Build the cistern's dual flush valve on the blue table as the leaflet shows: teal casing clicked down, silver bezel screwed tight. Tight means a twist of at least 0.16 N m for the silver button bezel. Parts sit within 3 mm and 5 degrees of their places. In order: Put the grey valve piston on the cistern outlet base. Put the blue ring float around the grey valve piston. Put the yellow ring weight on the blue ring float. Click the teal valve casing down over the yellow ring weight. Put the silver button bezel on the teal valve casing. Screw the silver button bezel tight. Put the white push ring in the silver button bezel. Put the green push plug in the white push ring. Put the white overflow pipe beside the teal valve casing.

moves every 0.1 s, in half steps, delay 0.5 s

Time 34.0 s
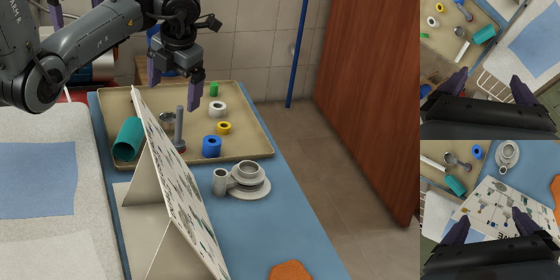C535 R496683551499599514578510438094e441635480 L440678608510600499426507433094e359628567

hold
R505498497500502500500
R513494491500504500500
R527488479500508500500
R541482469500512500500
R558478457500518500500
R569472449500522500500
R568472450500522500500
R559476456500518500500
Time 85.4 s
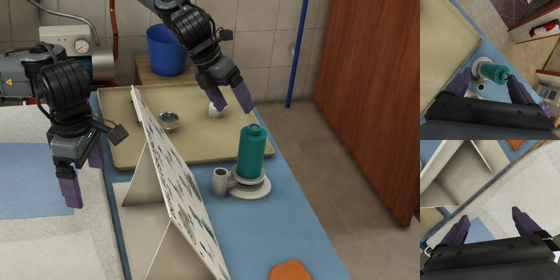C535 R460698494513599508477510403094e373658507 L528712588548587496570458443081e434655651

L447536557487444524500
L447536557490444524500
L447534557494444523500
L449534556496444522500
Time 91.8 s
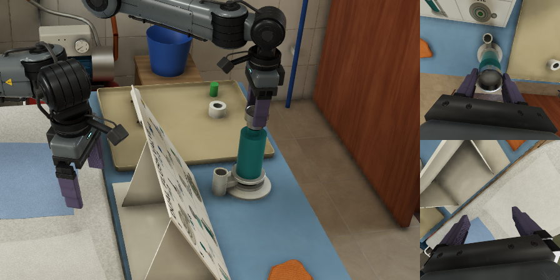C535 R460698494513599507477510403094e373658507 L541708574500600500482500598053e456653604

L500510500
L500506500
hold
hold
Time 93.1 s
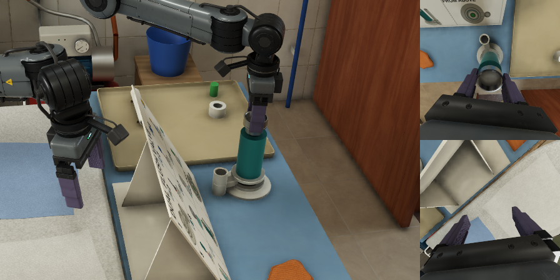C535 R460698494513599507477510403094e373658507 L541711574500600500525500597053e456653604

L494508499500608500500
L494508499500608500500
L496508501500608500500
L496508501500610500500
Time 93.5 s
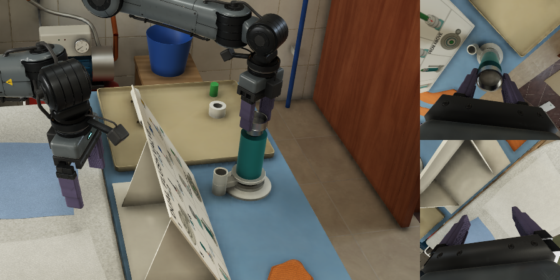C535 R461698494513599507477510403094e373658507 L541712574500600500582500557053e457653605

L496508501500610500500
L496508501501608502500
L496508501501608502500
L494508502500608500500
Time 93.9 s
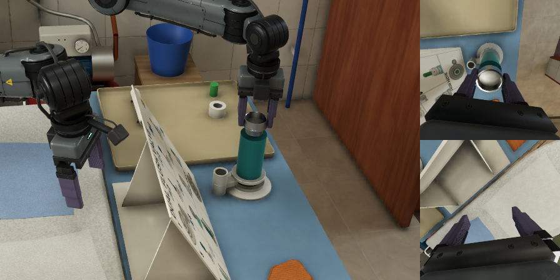C535 R461698494513599507477510403094e373658507 L541712573501600500595499469053e460651606

L494508502500600500513e526482516
L494508502501562502500
L494508502501522502500
hold
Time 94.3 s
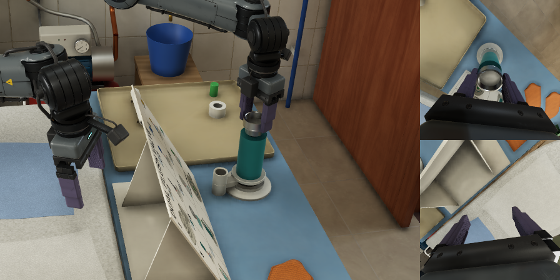C535 R461698494513599507477510403094e373658507 L542712573500600500552500414053e467647608

L501500502500492500500
L503498500500454500500
L500498500500414500500
L497500500500394500500
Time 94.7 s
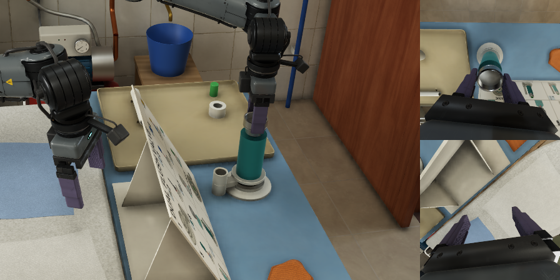C535 R460698494513599507477510403094e373658507 L541713573500600500506500400066e470645610

L500500500500390500500
L502500499500392500500
L500500500502394499500
L500500500502392499500
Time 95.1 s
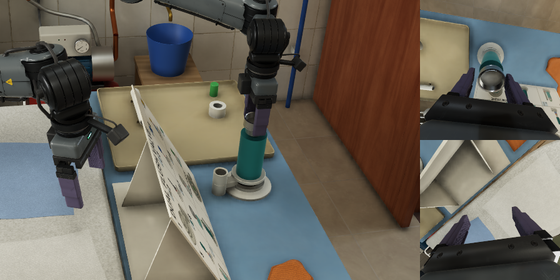C535 R460698494513599507477510403094e373658507 L541712574500600500539500408066e468647609

L499500498500392500500
L500500500499392498500
L500500500500392500500
L500500500500392500500
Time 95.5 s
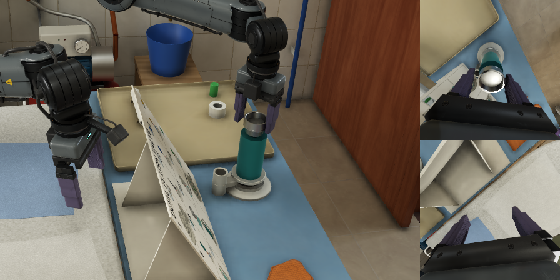C535 R460698494513599507477510403094e373658507 L541712574500600500595500467066e461651606

L502500499502392499500
L501500502502392499500
L500500500500394500500
L500500500500394500500
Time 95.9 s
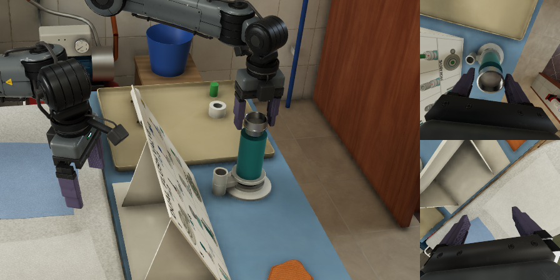C535 R460698494513599507477510403094e373658507 L541712573500600500582501557066e457653605

L500500500500392500500
L500500500500392500500
L502500499500392500500
L502498499500392500500
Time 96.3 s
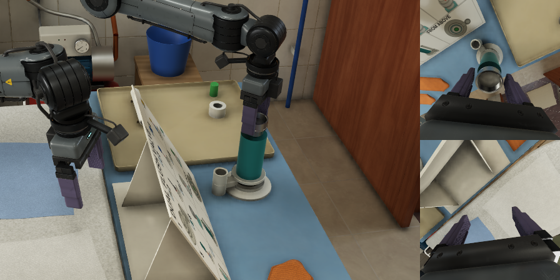C535 R460698494513599507477510403094e373658507 L541712574500600500513500599066e456653604

L500498500500392500500
L500500500500392500500
L500500500500392500500
L500500500500392500500
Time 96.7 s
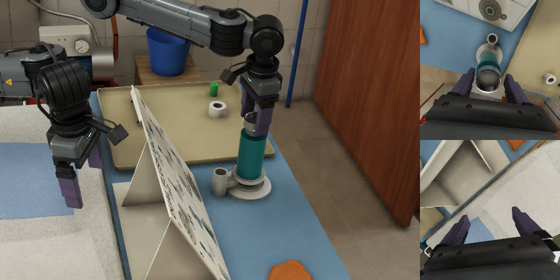C535 R460698494513599507477510403094e373658507 L541712574500600500444500583066e457652601

L500500500500394500500
L502500499501394502500
L502500499501392502500
L500498500500392500500e516476467
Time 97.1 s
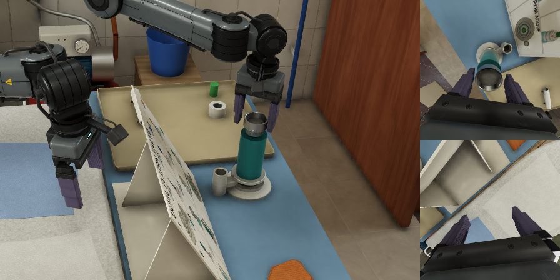C535 R460698494513599507477510403094e373658507 L541712574501600499400501503066e459650597

L498500501500400500500e509486481
L498500501501438502500
hold
L502500499502498499500
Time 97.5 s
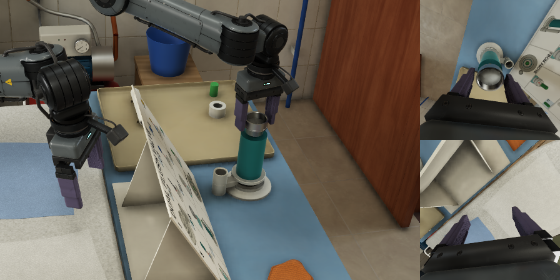C535 R460698494513599507477510403094e373658507 L541712573500600499423500436066e464644589

L500502500502500499460
L500500500500500500460
L501500502500502500460
hold
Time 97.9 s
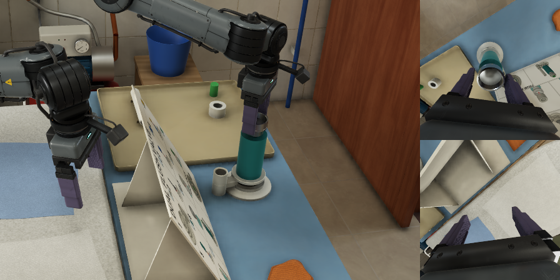C535 R460698494513599507477510403094e373658507 L541712573500600500462500407066e465642586

L498500501500500500460
L498500501500500500490
L500500500500500500490
L500500500500500500490
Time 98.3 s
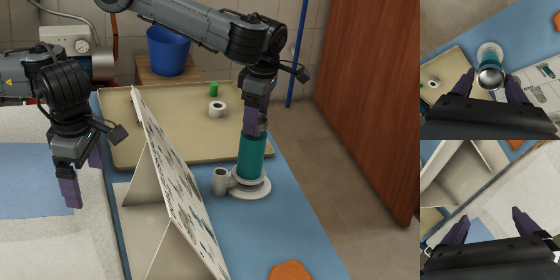C535 R460698494513599507477510403094e373658507 L541712573501600500462500408054e465642586

hold
hold
hold
hold
hold
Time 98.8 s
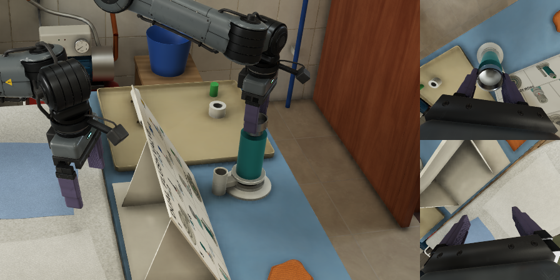C535 R460698494513599507477510403094e373658507 L541712573501600500462501408053e465642586

L497504500
L496506501500506500500
L496506501500544500500e491516521
L496506501500586500500
L496508501500602500500
L497508500500606500500
L496508501500608500500
L496508501500608500500
L496508501501606502500
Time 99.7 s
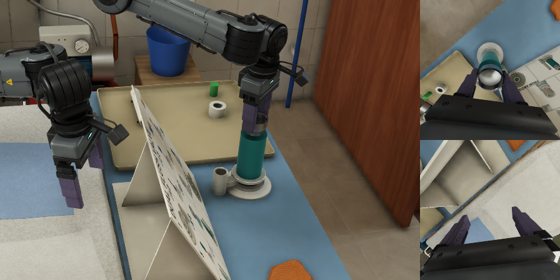C535 R460698494513599507477510403094e373658507 L541712573501600500427501432053e463645590

L494508499501606502500
L494508499500608500500
L493508500502608499500
L494506502502606499500
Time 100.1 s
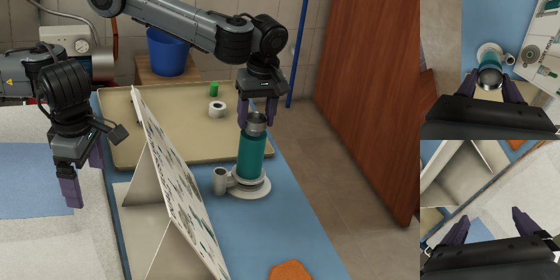C535 R461698494513599507477510403094e373658507 L541712574501600500400501505053e460649597

L496508501501606502500
L496508501501608502500
L496508501503608500500
L494508502503606500500
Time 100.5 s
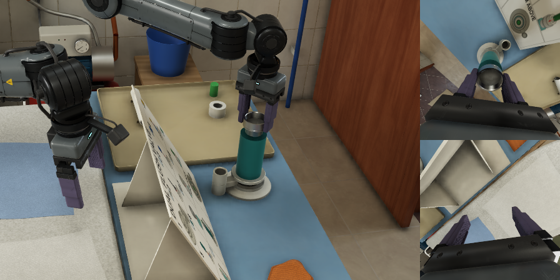C535 R461698494513599507477510403094e373658507 L541712573501600500427501569053e457652601

L495508503501606502500
L495508503501608502500
L495508503503606500500
L495508503502606499500
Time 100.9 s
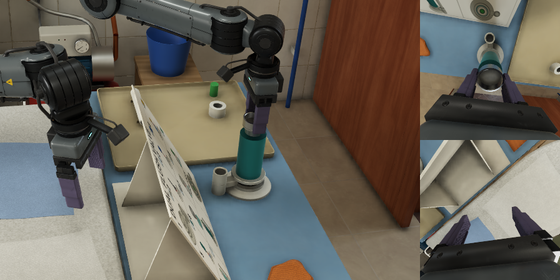C535 R460698494513599507477510403094e373658507 L541712573501600500509500600053e456653604

L495508503502606499500
L497508502503608500500
L497508502503608500500
L497508502502606499500
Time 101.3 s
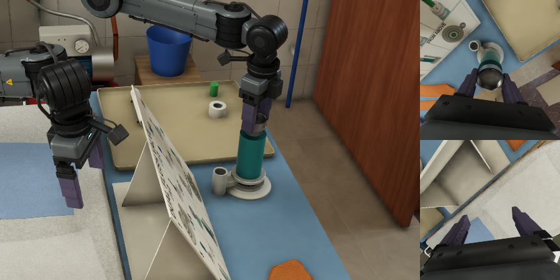C535 R461698494513599507477510403094e373658507 L541712573500600499571500570053e457653605

L497508502500598500513
L498508504500562500500
hold
L497508502502504499500
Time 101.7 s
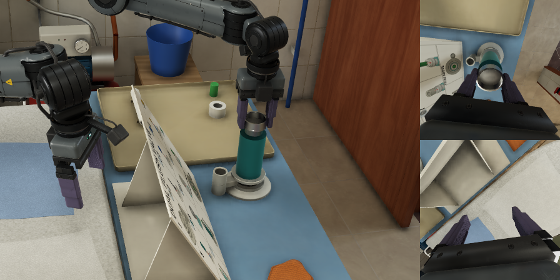C535 R461698494513599507477510403094e373658507 L541712573500600500600500497053e460651606

hold
hold
L502498499499492498500
L500498500500454500500
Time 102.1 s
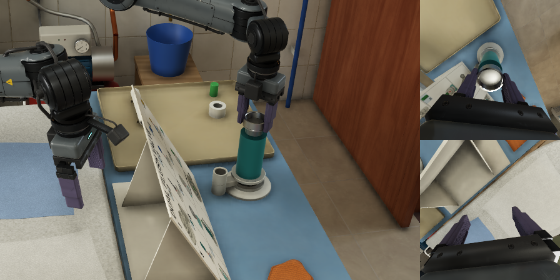C535 R460698494513599507477510403094e373658507 L541713573500600500588500452057e463649607

L499500498500414500500
L499500498500396500500
L500500500500392500500
L501500502500390500500
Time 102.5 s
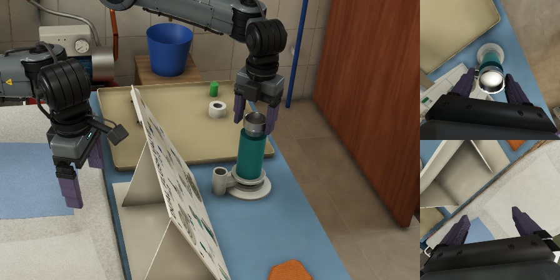C535 R460698494513599507477510403094e373658507 L541713574501600500589500454066e463650608

L500500500500392500500
L500498497499392498500
L502500499500392500500
L501500502500392500500
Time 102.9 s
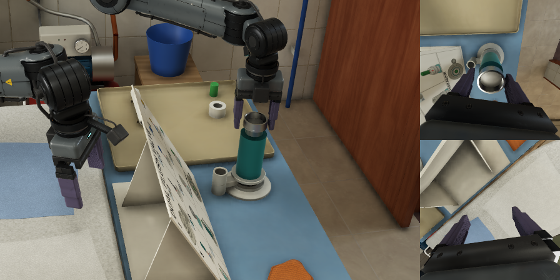C535 R460698494513599507477510403094e373658507 L541713574500600500597500525066e459652606

L500498500502392499500
L500500500500392500500
L500500500500394500500
L502500499500394500500
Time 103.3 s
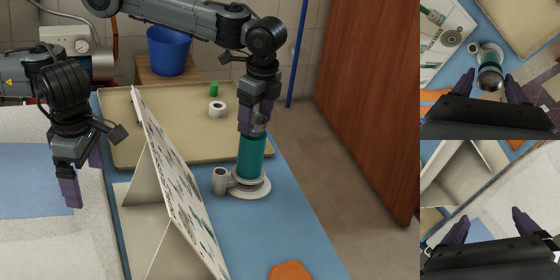C535 R460698494513599507477510403094e373658507 L541713574500600500537500593066e456653604

L502500499500392500500
L500500500500392500500
L500498500500392500500
L500498500500392500500
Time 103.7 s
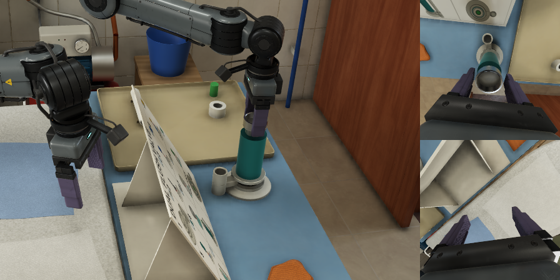C535 R460698494513599507477510403094e373658507 L541713574500600500465500594066e456653603

L502498499500392500500e513488481
L500500500501392502500
L500500500501392502500
L502500499500392500500
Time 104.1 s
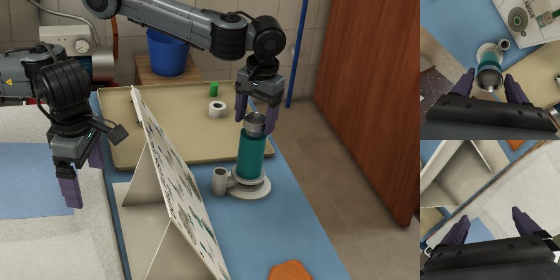C535 R460698494513599507477510403094e373658507 L541713574500600499404501528066e458651599

L500500500500392500500
L500500500501392502500
L500498500501394502500e515472465
L502498499500394500500
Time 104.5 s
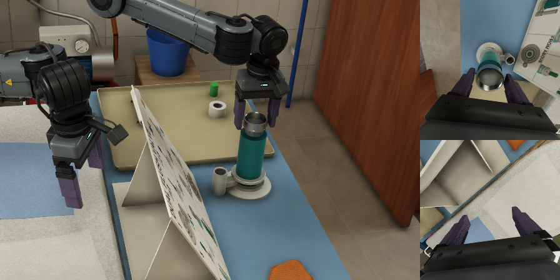C535 R460698494513599507477510403094e373658507 L541713574500600500410500457066e461647594

L501500502502392499500
L499500498500392500500
L499500498500400500500e508482480
L500500500501438502500
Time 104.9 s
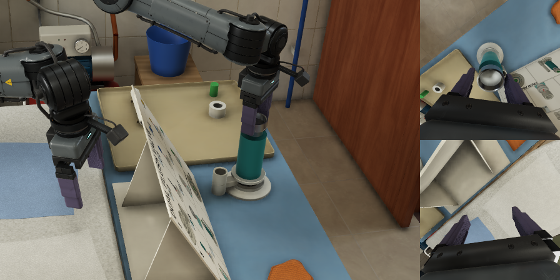C535 R460698494513599507477510403094e373658507 L541712573500600499471499404066e465641585

hold
L503498500500498500500
L500500500500500500460
L500500500500500500460
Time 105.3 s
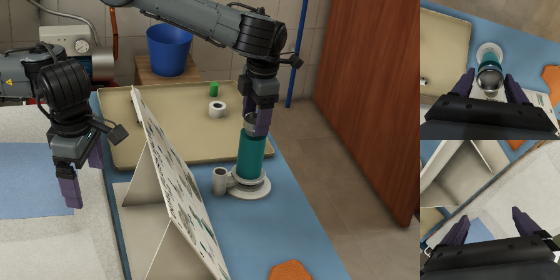C535 R460698494513599507477510403094e373658507 L541713573501600499550499413066e467636579

L500500500500500500460
hold
hold
L500500500500502500460
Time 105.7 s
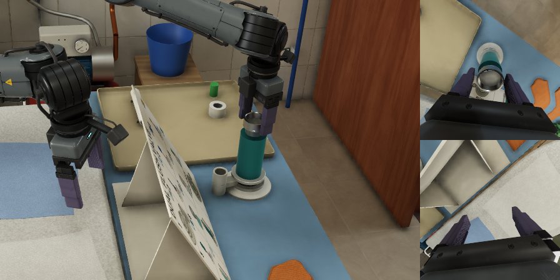C535 R460698494513599507477510403094e373658507 L541712573500600500558500418066e467636579

L500500500500502500490
L500500500500500500490
L500500500500500500490
hold
hold
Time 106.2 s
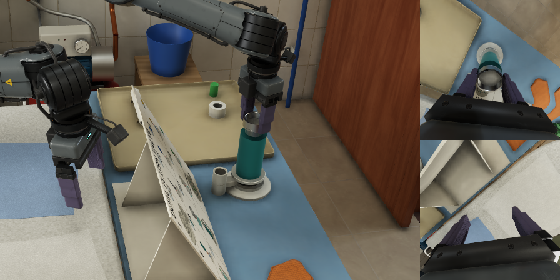C535 R460698494513599507477510403094e373658507 L541712573500600500557500418053e467636579

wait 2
L498504501
L497506502500506500500
L498506504500544500500
L498506504500584500500
L497506502502602499500e486528529
L498506504502606499500
L498506504500608500500
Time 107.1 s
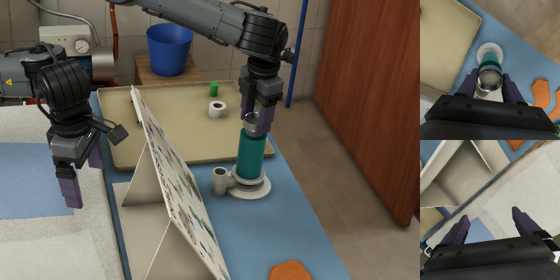C535 R460698494513599507477510403094e373658507 L541712573500600500556500417053e467636579

L498506504500606500500
L497506502502606499500e480532538
L498506504500606500500
L498506504500608500500
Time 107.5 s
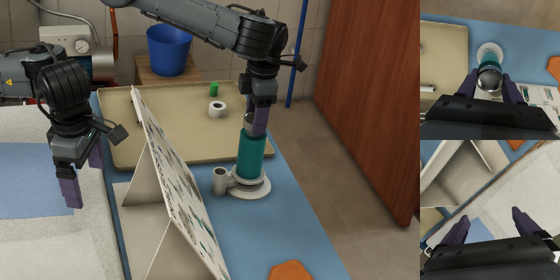C535 R460698494513599507477510403094e373658507 L541712573500600500499500400053e465640584

L497508502502608499500
L498506501500606500500
L497506502500606500500
L497506502500606500500
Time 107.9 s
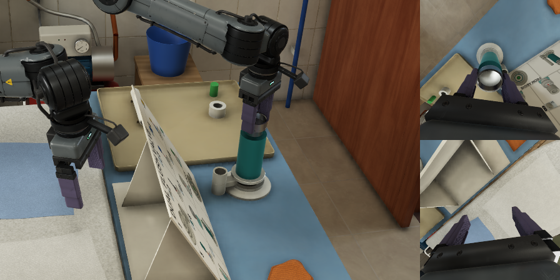C535 R460698494513599507477510403094e373658507 L541713573500600500421500439053e463646592

L498506501500606500500
L498506501500606500500
L498506501500606500500
L498506501500606500500
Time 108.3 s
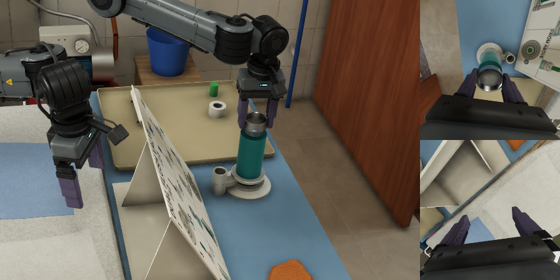C535 R460698494513599507477510403094e373658507 L541713574500600500401500516053e459650598

L498506501500606500500
L498506501500606500500
L498506501500606500500
L498506501500606500500
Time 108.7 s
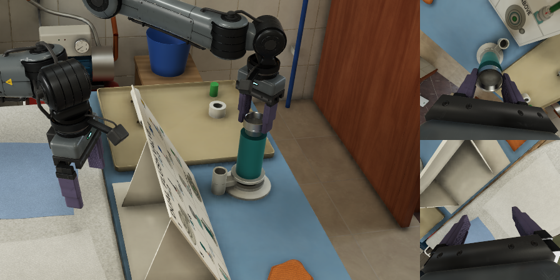C535 R460698494513599507477510403094e373658507 L541713574500600500435500576053e457652602

L498506501500606500500
L498506501500606500500
L498506501500606500500
L498506501500606500500
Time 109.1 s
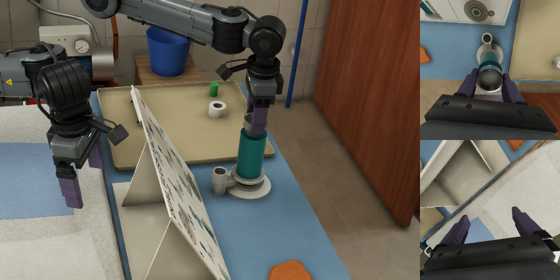C535 R460698494513599507477510403094e373658507 L541713574500600500519500598053e456653604

L498508501500606500500
L498508501500606500500
L497506502500598500514
L497506502500560500500
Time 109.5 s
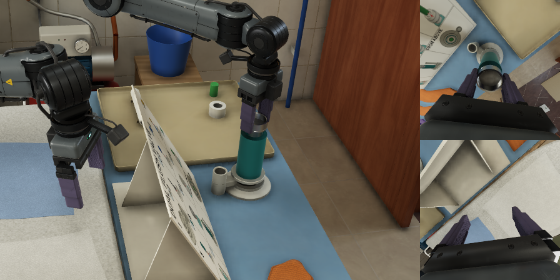C535 R460698494513599507477510403094e373658507 L541713574500600500584500554053e458652605

L498506501500522500500
hold
hold
L498504501
